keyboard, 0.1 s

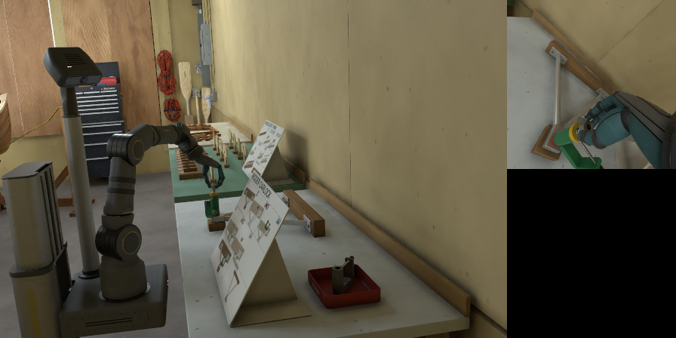R -165 424 1723, 0 100 -2, 100 0 -9, 15, tips 13 25 104, 18 52 105, 3 53 105. Base. Camera 587, -1 21 98, 100 6 0

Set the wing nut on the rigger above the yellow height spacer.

> f1 x14 index 1 1 1
